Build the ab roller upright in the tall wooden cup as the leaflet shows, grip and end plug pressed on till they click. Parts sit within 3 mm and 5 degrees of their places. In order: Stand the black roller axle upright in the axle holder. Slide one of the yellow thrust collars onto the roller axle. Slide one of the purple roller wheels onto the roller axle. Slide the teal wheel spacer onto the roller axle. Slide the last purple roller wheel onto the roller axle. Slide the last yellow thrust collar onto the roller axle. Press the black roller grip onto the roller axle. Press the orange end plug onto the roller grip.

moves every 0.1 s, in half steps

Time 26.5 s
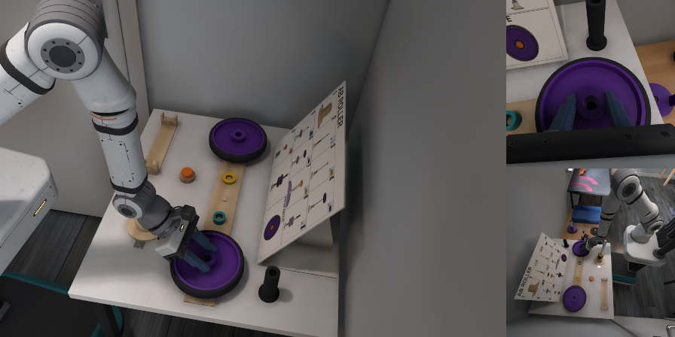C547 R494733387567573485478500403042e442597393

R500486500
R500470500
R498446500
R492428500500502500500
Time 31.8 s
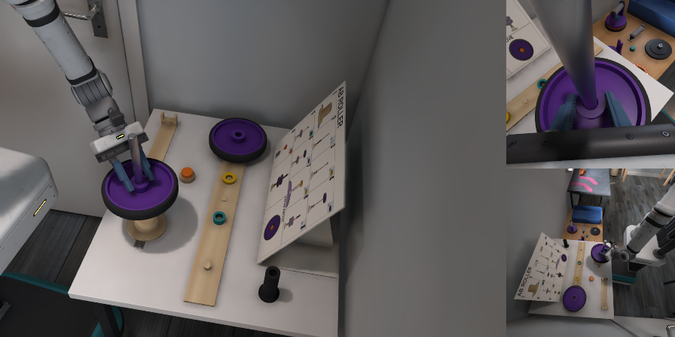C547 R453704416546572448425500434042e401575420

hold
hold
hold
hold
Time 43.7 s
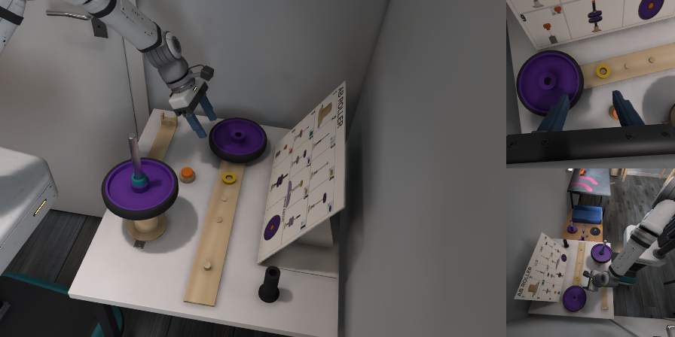C547 R489708473547587487474500403063e414589432

R578538572502466498500
R576540570500466498500
R570548566500468500500
R562556560502472500500
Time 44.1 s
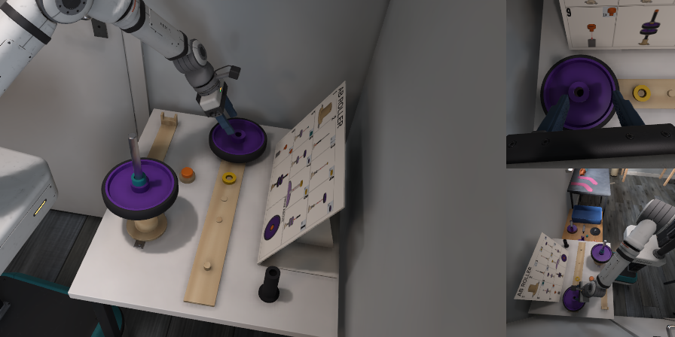C547 R504718487549587498497500400063e424602439

R543554539502482498500
R522544519502490498500
R508526506
hold
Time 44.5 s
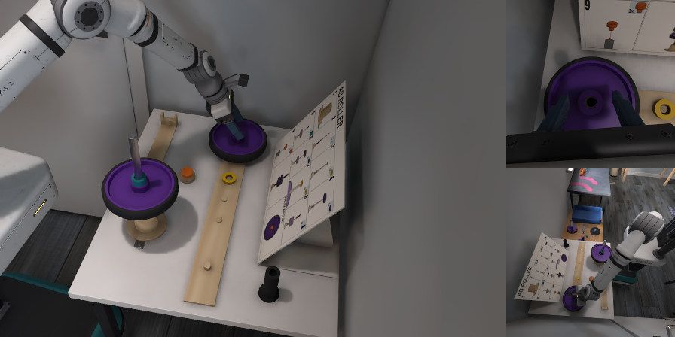C547 R508726492549587502504500400063e429612442

hold
hold
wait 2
R500510502500500500495
R500520502500500500492
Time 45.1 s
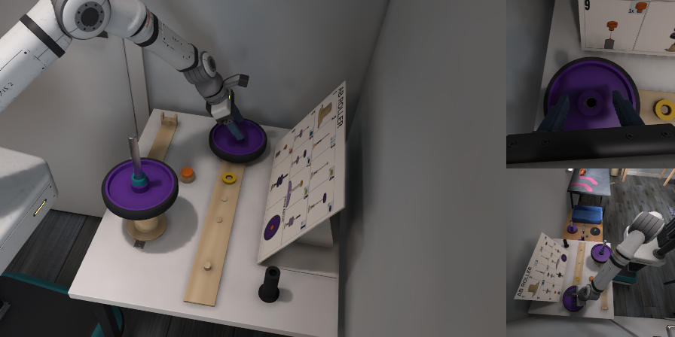C547 R508726492549587502504501400063e429612442

R500526502
R500524502500500500495
R498522502
R500520500
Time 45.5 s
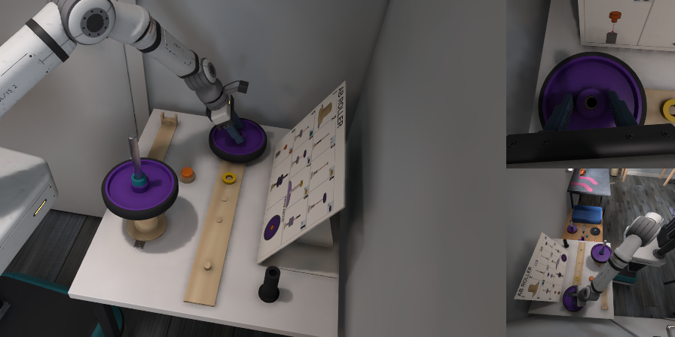C547 R508731492549587502504501400052e430616444

R500512500
hold
hold
R498500498500500500460
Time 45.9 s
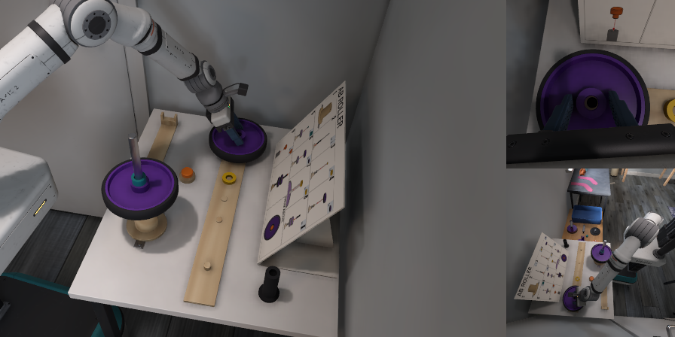C547 R508733492549587502504501400052e431617444

R500500498500500500460
R500498500500500500460
R500498500500500500460
hold
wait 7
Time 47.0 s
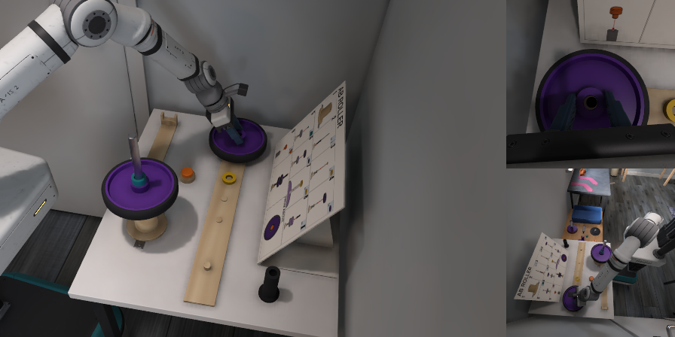C547 R508733492549587502504501400041e431617444

R500482500
R498466500
R496442496
R492426490500502500500
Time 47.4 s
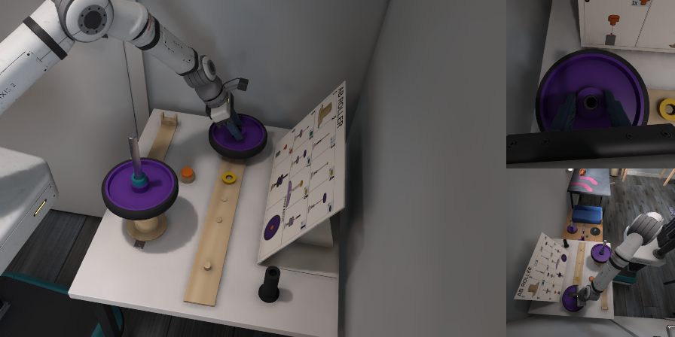C547 R508729492549587502504501400041e429612443

R483410476500508500500
R471406461500514500500
R461408449500516500500
R458414441500520500500
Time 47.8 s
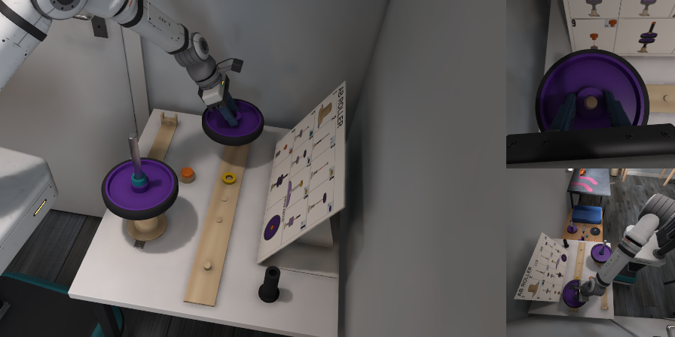C547 R503708484549587499496501400041e422597435

R456416437500522500500
R454418437498522500500
R452418437498520500500
R452418437500520500500
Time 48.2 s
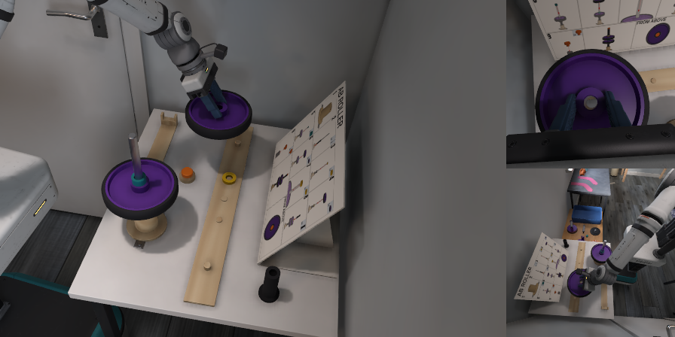C547 R495693473549587492482501402041e411583426

R454418435500522500500
R454418435500522500500
R452420435500522502500
R450422433498522502500
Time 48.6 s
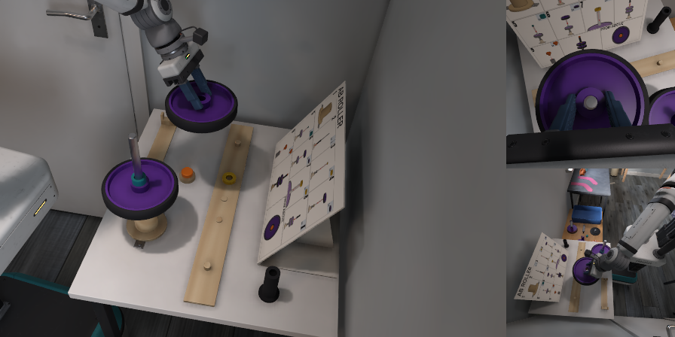C547 R484674458546587484466501406041e399572414

R450424431498522500500
R448428431500522500500
R444432426500524500500
R444436422498524500500
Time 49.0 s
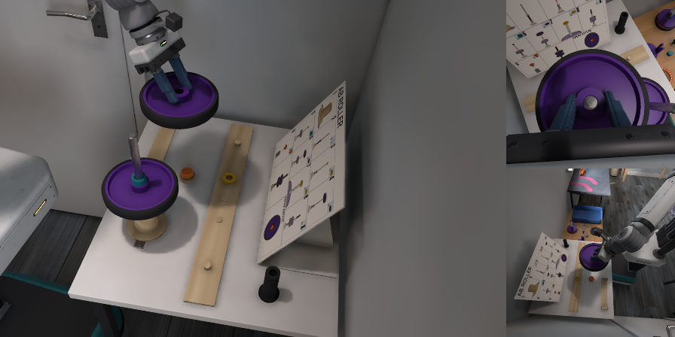C547 R473659443543587477452501413041e385564401

R440446420498524500500
R438456416500524500500
R434476414500524500500
R436496416500522500500
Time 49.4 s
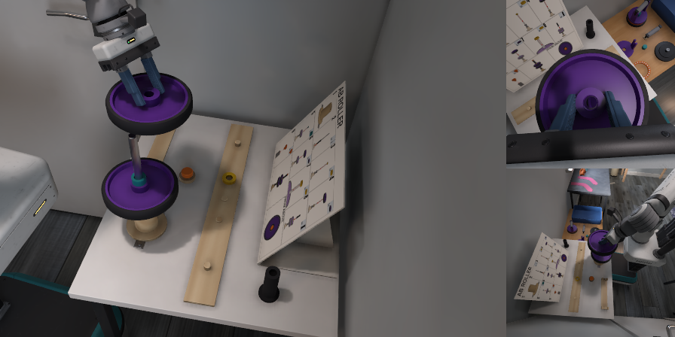C547 R460650426539587470438501422041e372561388

R454516439498516502500
R475528465498510502500
R490522488
hold
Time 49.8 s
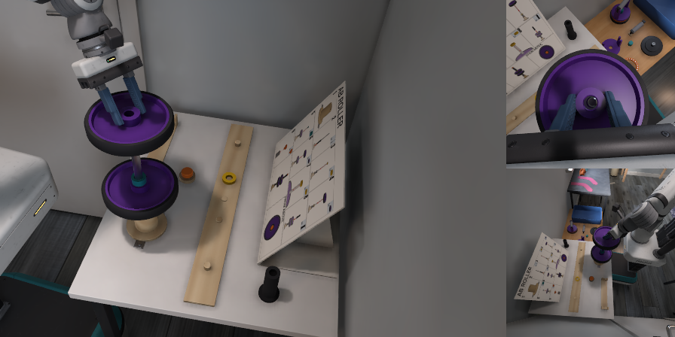C547 R454654417535587467431500427041e367560385

hold
hold
R502500500
hold
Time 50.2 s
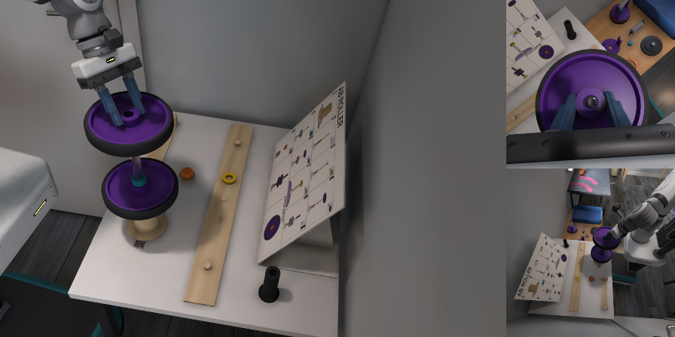C547 R453654417535587467431500427041e367560385

R500502500
R500508500
R500514500500500498500
R500516500
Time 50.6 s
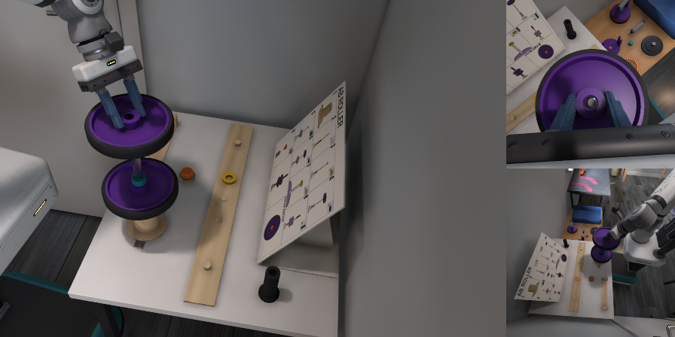C547 R454656417536587467431500427041e368560385

R500520502
R500526500
R500542500
R500564500
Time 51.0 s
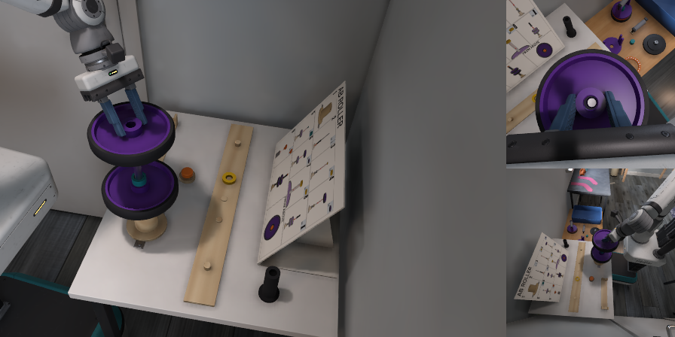C547 R454663417536587467431501427041e371561388

R498580500
R498584500
R498580500
R498572500
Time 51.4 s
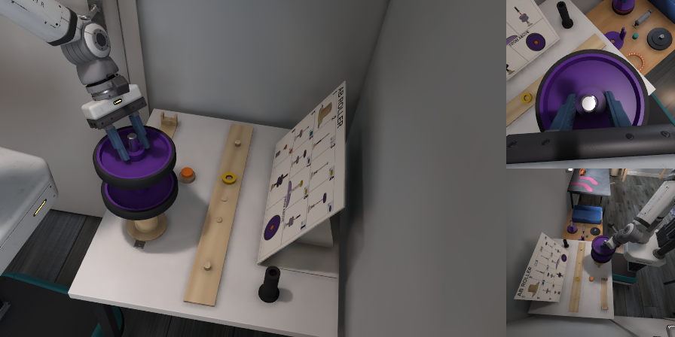C547 R454680417536587466431500427041e381562395

R500556502
R500534500
R498516500
hold
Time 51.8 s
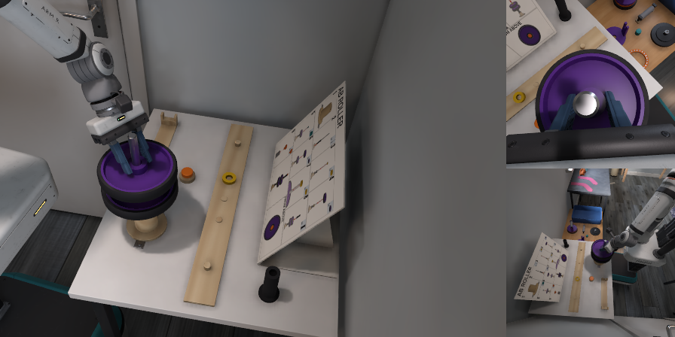C547 R454689417536587467431501427041e387564400

R500500500
R500500500
hold
R500500500502500500515
hold
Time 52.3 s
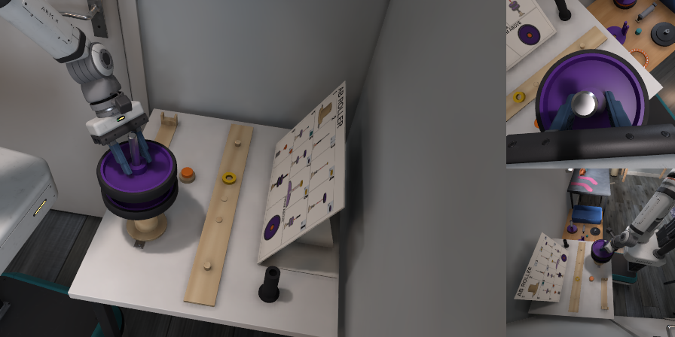C547 R453689417536587467431501427041e387564400

hold
hold
hold
hold
R494494506
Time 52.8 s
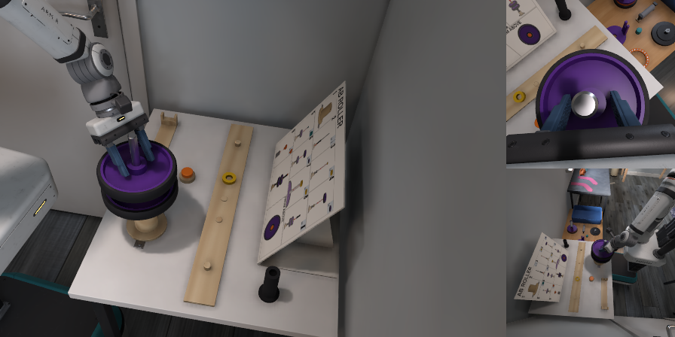C547 R453689417536587467431501427056e387564400

R482482518
R469464533500500500506
R459450549
R474448563500496502507
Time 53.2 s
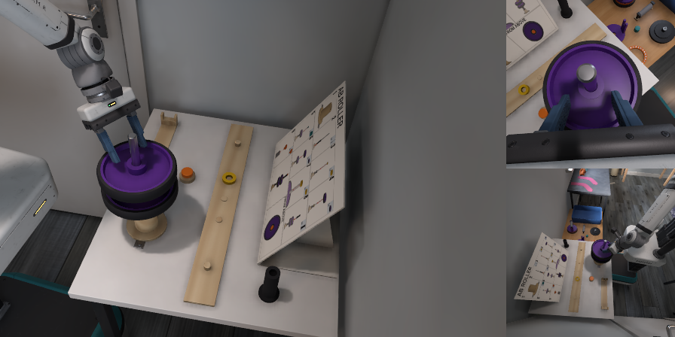C547 R448682423536587467431501427062e380563398

R508454574500492504500
R546472577502488504500
R574494574502484504500
R586516566504482504500
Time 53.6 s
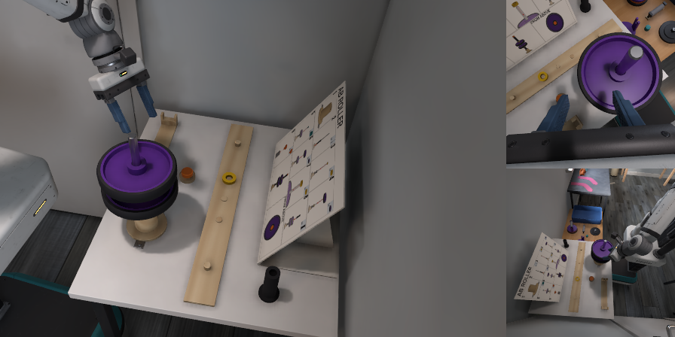C547 R454676439536588471438500422063e384564403

R590536558504482506497
R589552548504482506500
R585564538504482504500
R581572532504482504500
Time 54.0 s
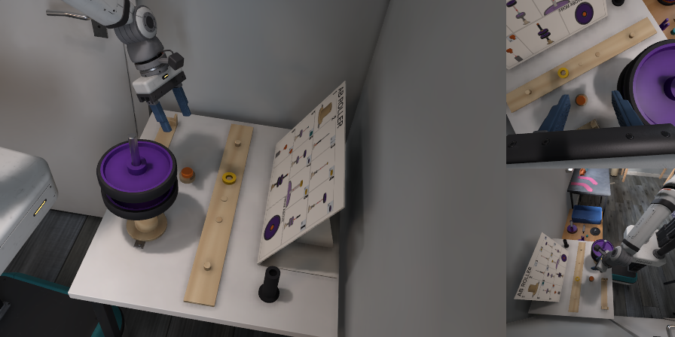C547 R473686450536591477448499415060e400572414

R575578526504482504500
R571586520504482504500
R568590516504482502500
R566592512504484502500
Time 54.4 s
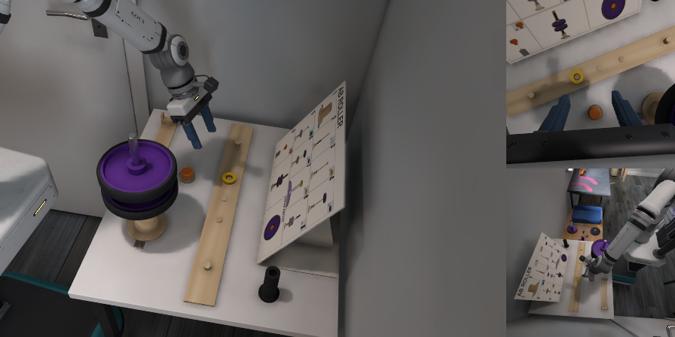C547 R486701454535592483458499409060e415584422

R562594510502486504500
R556596505502486504500
R550598505504486502500
R536588503504490502500
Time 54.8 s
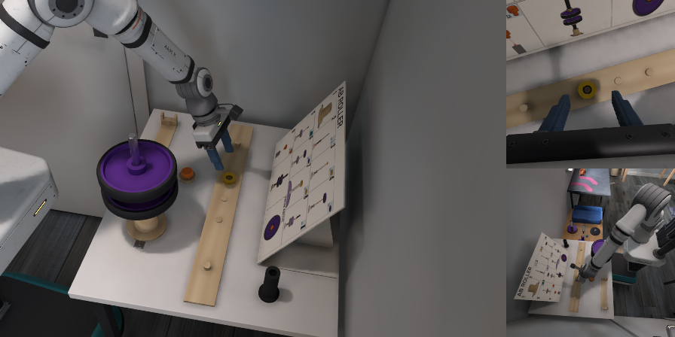C547 R499721456534593488468499405060e430599427

R520570503
R508544500500498500500
R502518500
hold
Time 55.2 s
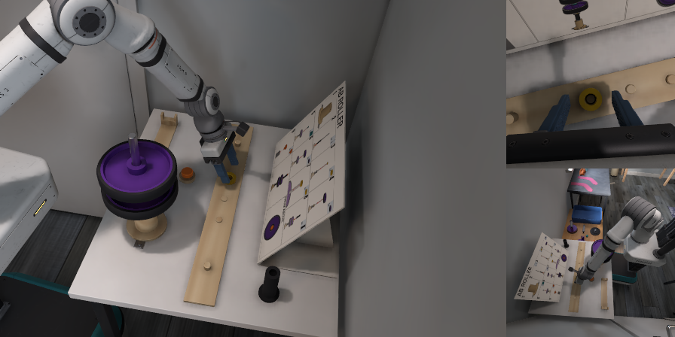C547 R503734457533594490471500404060e435606429

hold
R502512500500500500492
R502524502500500500488
R502530502
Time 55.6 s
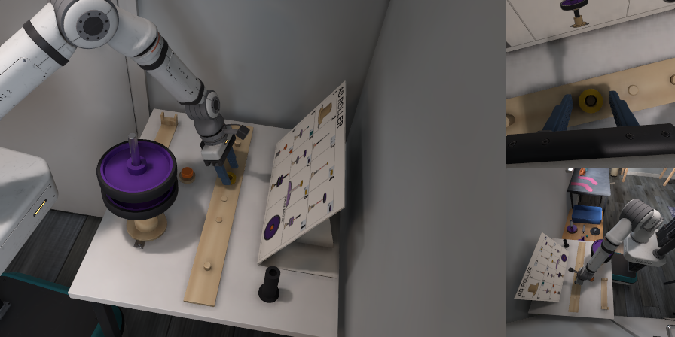C547 R503737457533594490471500404049e436608430

R500524502
R500516500
hold
hold
R498498500500500500460
